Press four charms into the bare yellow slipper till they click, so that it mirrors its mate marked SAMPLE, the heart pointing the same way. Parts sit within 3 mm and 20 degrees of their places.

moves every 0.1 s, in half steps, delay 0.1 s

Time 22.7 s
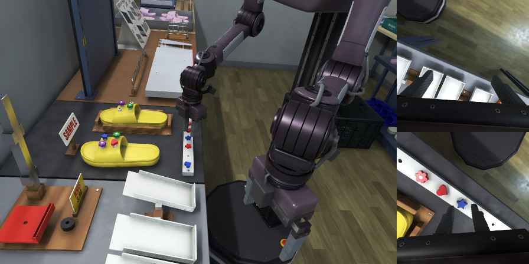C536 R500652455500600500569500427031e552566523 L536606325500600500537500407110e586565400

R499526501
R501520501
R503514503
hold
R500502503
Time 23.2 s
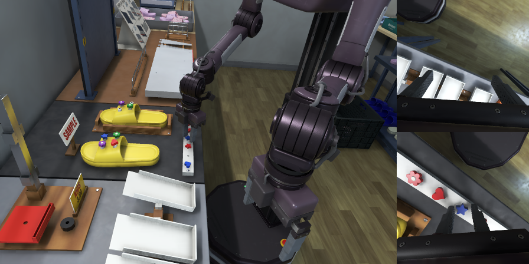C536 R500658455500600500569500427031e550566522 L536606325500600500537500407110e586565400

R500500503500500500469
hold
hold
hold
hold
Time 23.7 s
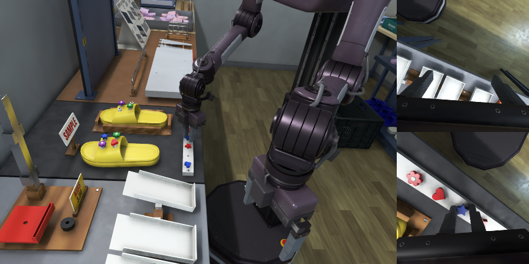C536 R500658455500600500569500427022e549566521 L536606325500600500537500407110e586565400

hold
R501496501
R501482501
R500466503
R490446507500498500500
R477434510500494500500
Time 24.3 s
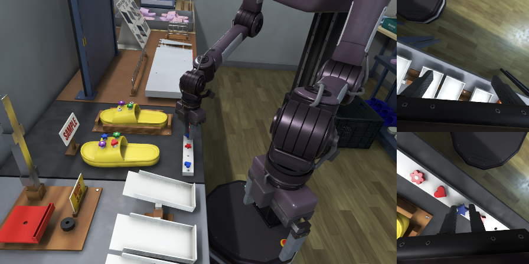C536 R500654455500600500569500427022e551566523 L536606325500600500537500407110e586565400

R454432517500494500500
R432440523500494500500
R415452528501494499500
R406462531501494499500
R405472532500494500500
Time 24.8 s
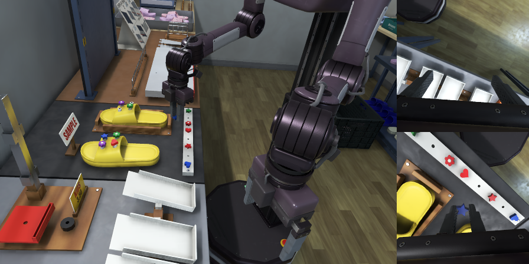C536 R485638459500600500573500431022e550566520 L536606325500600500537500407110e586565400

R405480532500494500500
R403484533500494500500
R402488532499494501500
R402492532500494503500
R403496533501494501500
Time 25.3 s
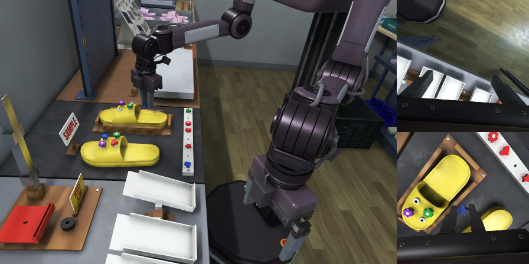C536 R458633468501600500577500436022e535565511 L536606325500600500537500407110e586565400

R412498531500494500500
R423500529499494501500
R444500521
R462498515501498501500
R483498508
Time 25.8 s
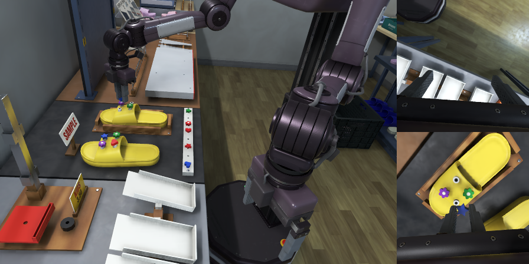C536 R436633475500600500580500440022e516558509 L535606325500600500537500407110e586565400

R497498503499498501500
hold
hold
R501512501
R501526501
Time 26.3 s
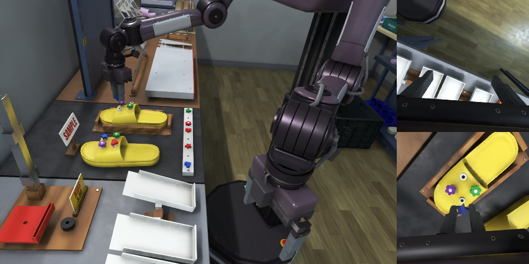C536 R433633476500600500581500441022e514557509 L536606325500600500537500407110e586565400

R501528501
R501526501
R501520501
R501514501
R503512503
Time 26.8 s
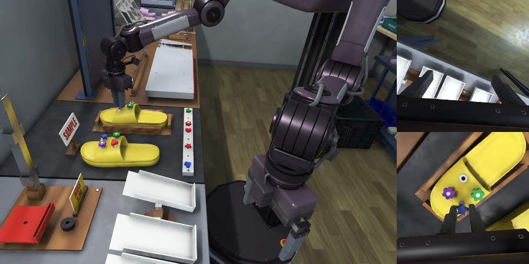C536 R433640475500600500581500441022e511555509 L536606325500600500537500407110e586565400

R503512503
R501512501
R501514501
R503520500
R504524502
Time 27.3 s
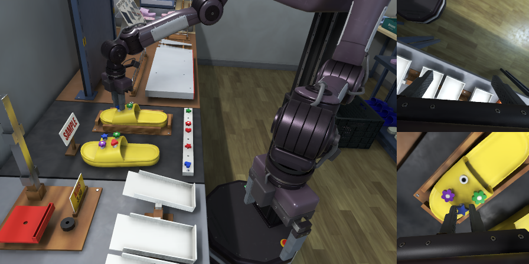C536 R433642476500600500581500441022e509554508 L536606326500600500537500407110e586565400

R504524502
hold
hold
hold
R508512500
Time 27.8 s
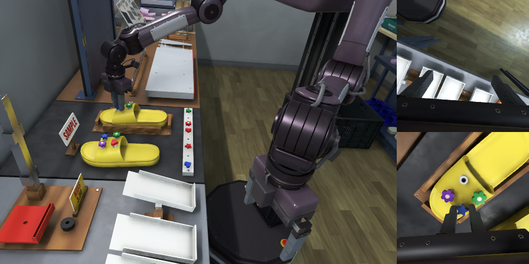C536 R432643476499600500581501441022e508553508 L536606325500600500537500407110e586565399

R508502500499500499510
R507500502499500499509
hold
R506500500500500500500
hold
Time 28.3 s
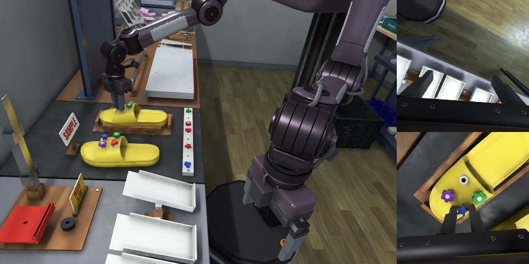C536 R432643476500600500580500441022e510554509 L535606325500600500537500407110e586565400

hold
R504496502
R504484502
R507470502500502500500
R523460498500514500500
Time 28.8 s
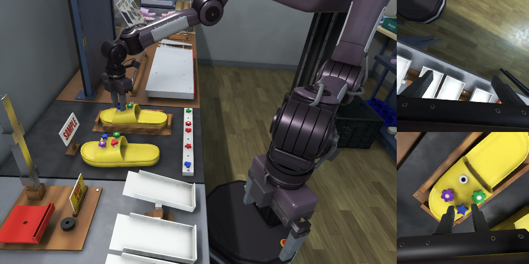C536 R433642475500600500580500441031e511555509 L536606325500600500537500407110e586565400

R547462495500526500500
R573476494500530500500
R591490491500532500500
R598500489500532500500
R597506488499532499500
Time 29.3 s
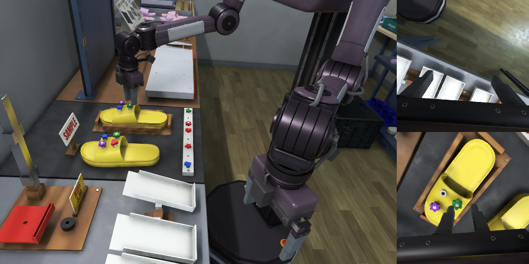C536 R447634474499600500565501424031e528563511 L536606325500600500537500407110e586565400

R595512489499532499500
R597516488500532500500
R595520489500532500500
R594524491500532500500
R593528489499532499500
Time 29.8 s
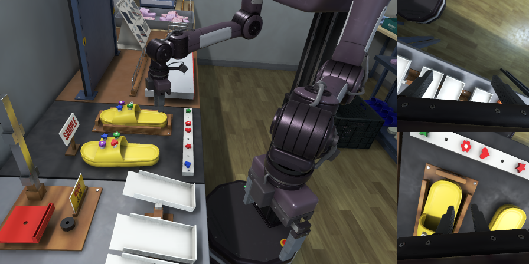C536 R473637470499600500539500408031e550566517 L536606325500600500537500407110e586565400

R588532490499532499500
R578536491500530500500
R565536495500530500500
R548532497500524500500
R531524499500518500500
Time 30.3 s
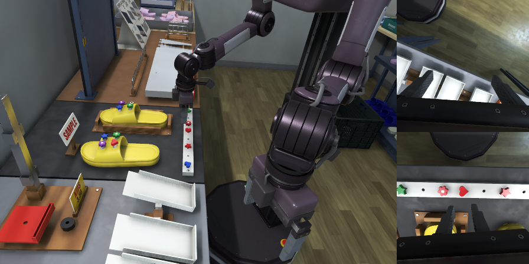C536 R496647467500600500510500401031e562565524 L536606325500600500537500407110e586565400

R516512499
hold
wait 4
R500500503
hold
hold
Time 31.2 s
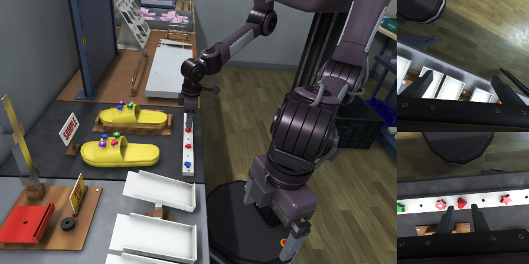C536 R500650467500600500502500400031e563565524 L536606325500600500537500407110e586565400

hold
R500512503500502500500
R501524504500504500500
R500528503500504500500
R500526503
R501522504
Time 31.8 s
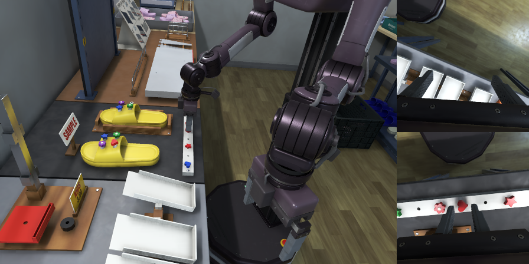C536 R499654467500600500500500400031e562565523 L536606325500600500537500407110e586565400

R501516501500502500469
R501506501
hold
hold
hold
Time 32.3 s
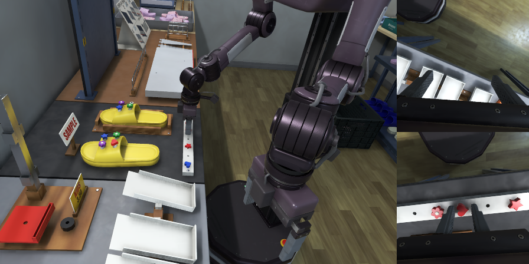C536 R500658467500600501499501400024e562565521 L536606325500600500537500407110e586565400

hold
R501496501
R501482501
R500464503500494500500
R491444505500472500500
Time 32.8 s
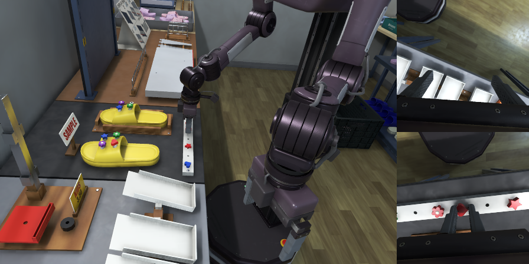C536 R500656467500600501499501400021e562565522 L536606325500600500537500407110e586565400

R480430510499448499500
R455426519499438499500
R431430525500436500500
R415444528500436500500
R408458532500436500500
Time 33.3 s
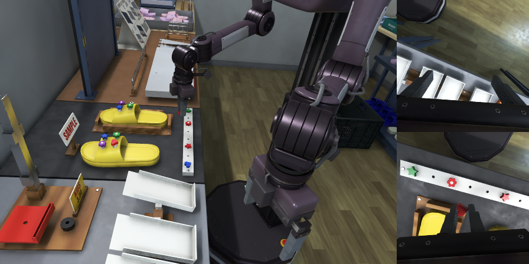C536 R490638470500600500543500410021e560565525 L536606326500600500537500407110e586565400

R402470535500438500500
R400480536500438500500
R399486537500436500500
R400490536501436501500
R409496534501438501500
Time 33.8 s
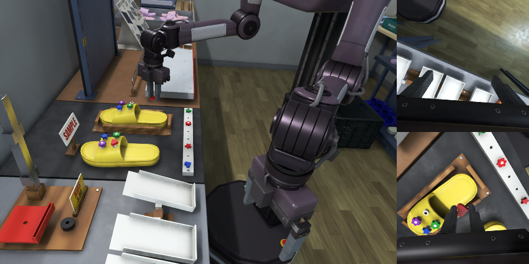C536 R463631479500600500587500451021e543566515 L536606325500600500537500407110e586565400

R421500528500440500500
R441500524499450501500
R461500516499466501500
R481500509500482500500
R497498503
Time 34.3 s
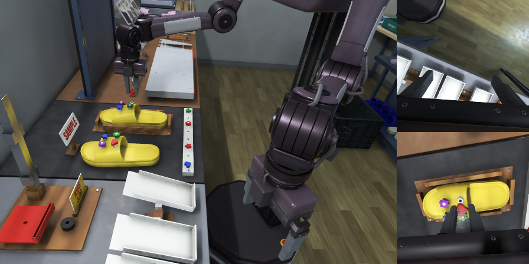C536 R443631486500600500600500499021e523561516 L535606326500600500537500407110e586565400

hold
hold
hold
hold
R500512500
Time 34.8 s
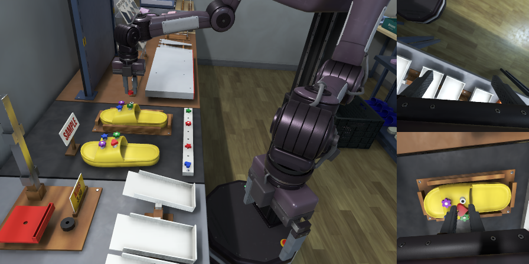C536 R443631486500600500600500501020e522561516 L536606326500600500537500407110e586565400

R501524499
R503528500
R500526500
R501520501
R501514501
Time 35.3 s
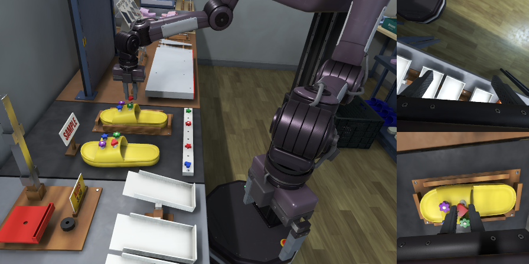C536 R442638486501600500600499501020e520560518 L536606325500600500537500407110e586565400

R501512501
R501512501
R503514503
R503520503
R501526501
